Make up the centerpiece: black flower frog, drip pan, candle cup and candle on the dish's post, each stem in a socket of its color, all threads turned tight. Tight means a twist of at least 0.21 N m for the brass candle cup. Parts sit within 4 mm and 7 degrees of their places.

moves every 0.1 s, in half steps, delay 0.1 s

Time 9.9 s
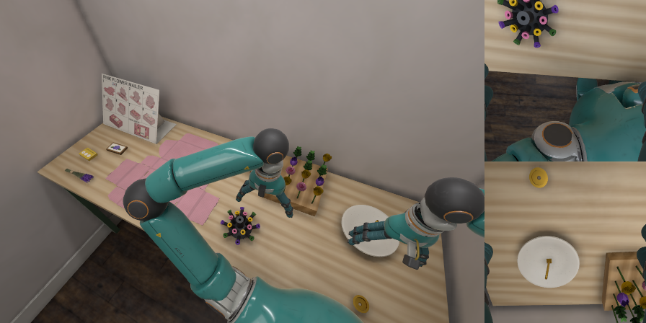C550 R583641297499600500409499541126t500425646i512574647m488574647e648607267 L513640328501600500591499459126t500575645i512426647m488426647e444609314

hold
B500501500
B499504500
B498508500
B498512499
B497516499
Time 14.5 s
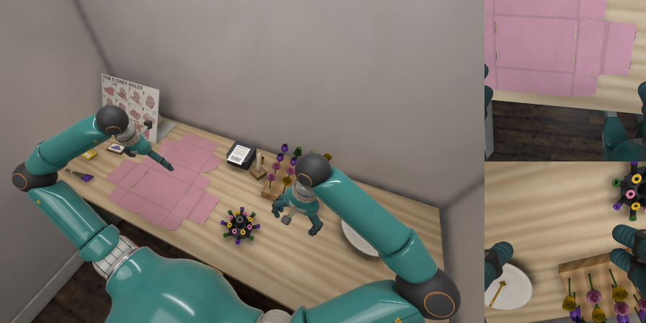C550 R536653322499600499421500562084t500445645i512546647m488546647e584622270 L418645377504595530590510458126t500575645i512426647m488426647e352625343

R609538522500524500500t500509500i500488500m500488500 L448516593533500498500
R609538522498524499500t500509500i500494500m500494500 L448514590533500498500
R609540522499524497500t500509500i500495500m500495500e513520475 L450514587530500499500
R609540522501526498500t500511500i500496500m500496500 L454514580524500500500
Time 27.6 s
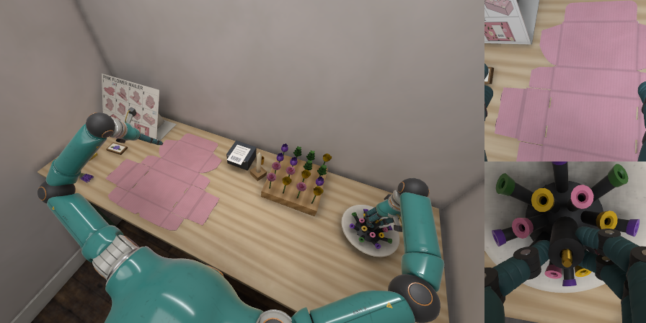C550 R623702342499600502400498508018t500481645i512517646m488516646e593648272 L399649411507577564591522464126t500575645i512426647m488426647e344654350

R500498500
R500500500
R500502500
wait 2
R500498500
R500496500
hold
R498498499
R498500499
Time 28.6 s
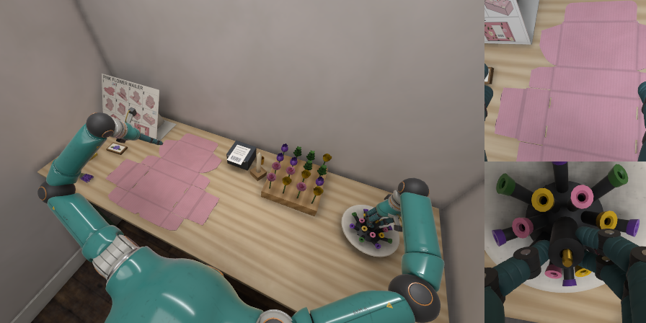C550 R623702342499600502400499508018t500481645i512517646m488516646e593648272 L399649411507577564591522464126t500575645i512426647m488426647e344654350

R500502500
R500502500
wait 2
R500498500
R501496498
hold
R501498498
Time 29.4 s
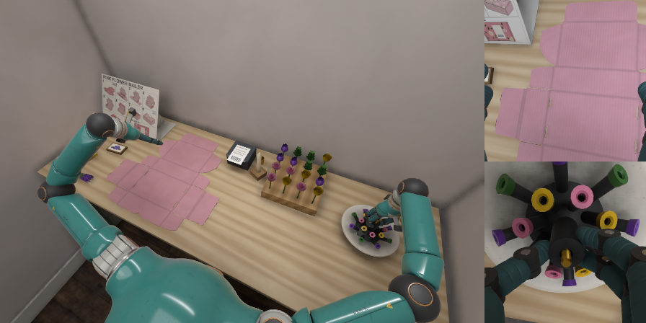C550 R623702342499600502400499508018t500481645i512517646m488516646e593648272 L399649411507577564591522464126t500575645i512426647m488426647e344654350

R498502499
hold
R500502500
hold
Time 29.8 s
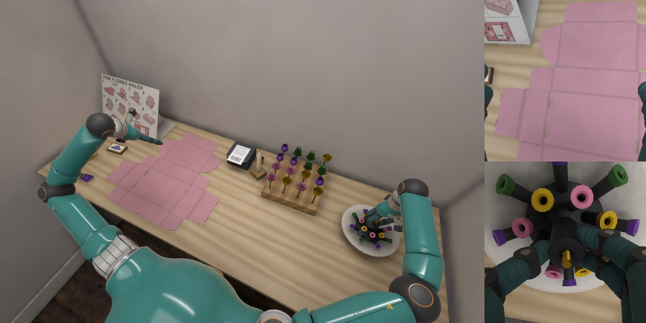C550 R623702342499600503400499508018t500481645i512517646m488516646e593648271 L399649411507577564591522464126t500575645i512426647m488426647e344654350

hold
R500504500t500510496i500491497m500492497
Rt500501500i500499500m500499500
Rt500499500i500501500m500501500
Rt500498500i500503500m500503500
Rt500497500i500504500m500504500
Rt500492500i500509500m500510500
Rt500491500i500511500m500511500
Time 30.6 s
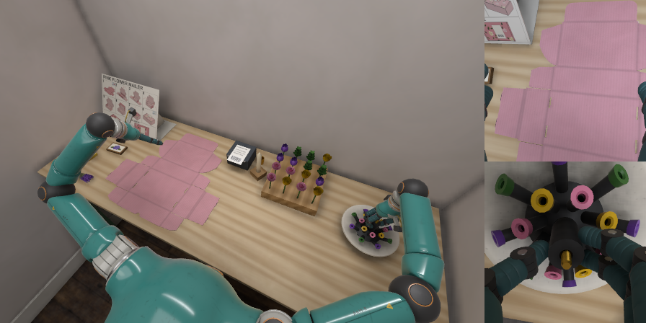C550 R623703342499600502400499508025t500478645i512520647m488519646e593649272 L399649411507577564591522464126t500575645i512426647m488426647e344654350

Rt500494500i500508500m500508500
Ri500504500
hold
hold
hold
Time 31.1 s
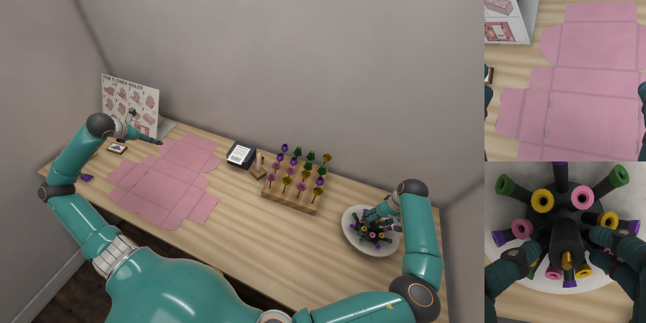C550 R623703342499600503400499508042t500470645i512529646m488529646e593649272 L399649411507577564591522464126t500575645i512426647m488426647e344654350

R500486500t500491500i500511500m500509500
R498468499t500485500i500520499m500515500
R498446496i500515500
R495434489i500507500
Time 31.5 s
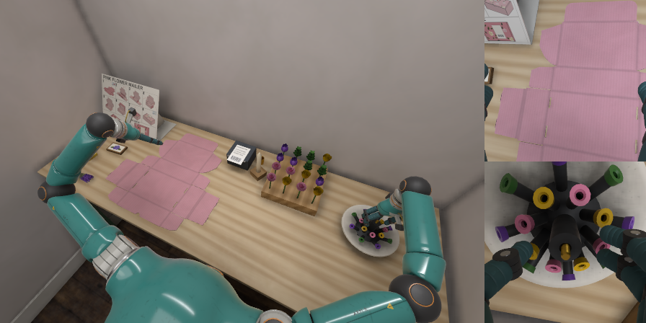C550 R622696341499600503400499508068t500458645i512544646m488541647e593647272 L399649411507577564591522464126t500575645i512426647m488426647e344654350

R485444465498502499500
R473466437498504499500i500499500
R461486412498506499500
R454498398498506499500
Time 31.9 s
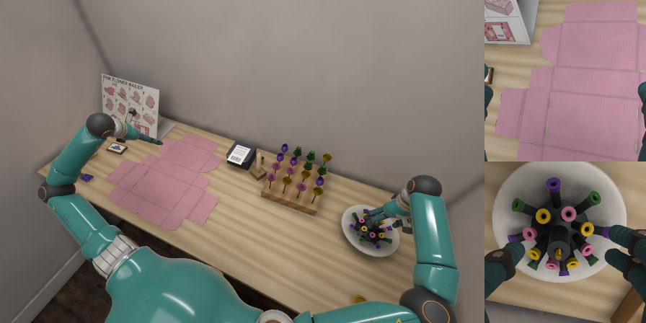C550 R617688329500600502401500510072t500455645i512545647m488544646e594643258 L399649411507577564591522464126t500575645i512426647m488426647e344654350

R452508394497506501500
R452514394497506501500
R452518394
R453520392499504502500
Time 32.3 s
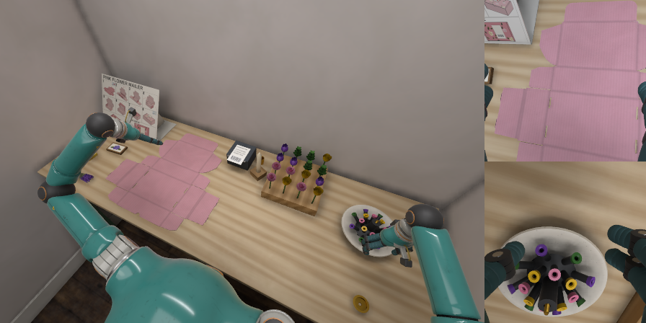C550 R608690309501600501401501514072t500455645i512544647m488544646e593642239 L399649411507577564591522464126t500575645i512426647m488426647e344654350

R452524394e459496394
R452528397499502502500e453500399
R458534410e453502414
R468536427e456500431
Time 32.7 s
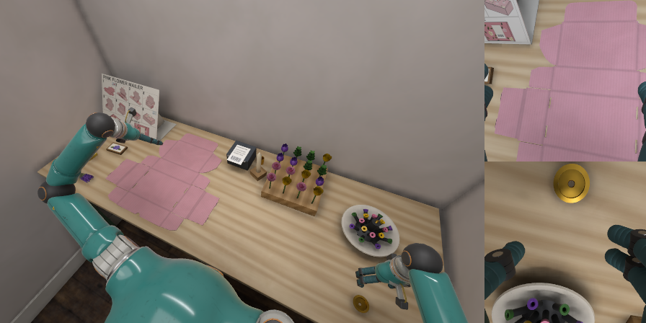C550 R598695287501600501401501516072t500455645i512544647m488544646e584640215 L399649411507576564591522464126t500575645i512426647m488426647e344654350

R481528458
R494518484
R499508497
hold
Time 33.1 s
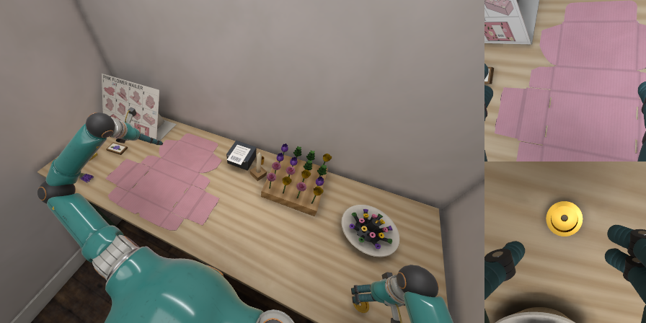C550 R595701279500600501401500516072t500455645i512544647m488544646e577640205 L399649411507577564591522464126t500575645i512426647m488426647e344654350

hold
R502510501t500504500i500496500m500496500
R502522501t500505500i500495500m500495500
R502534501t500503500i500498500m500498500
